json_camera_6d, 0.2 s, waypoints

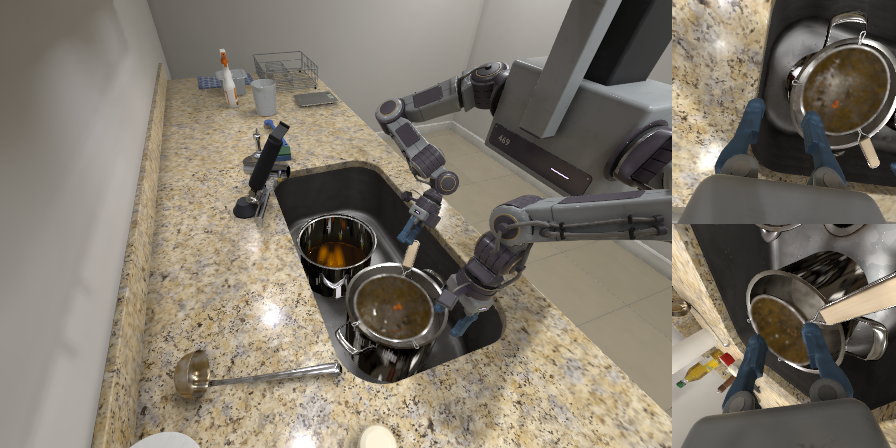R 194 39 868, -51 84 20, 58 16 79, 38. L 223 184 621, -26 78 57, -34 -63 70, 40. Base. Camera 901, 1 -75 -66
{"right": {"position": [0.194, 0.039, 0.868], "rotation": [-0.632, -0.521, 0.573, 0.584, 0.165, 0.795], "gripper": 0.038}, "left": {"position": [0.223, 0.184, 0.621], "rotation": [-0.906, 0.012, -0.423, -0.336, -0.628, 0.702], "gripper": 0.040}, "base": [0.000, 0.000, 0.000]}

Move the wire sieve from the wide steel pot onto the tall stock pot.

{"done": true}
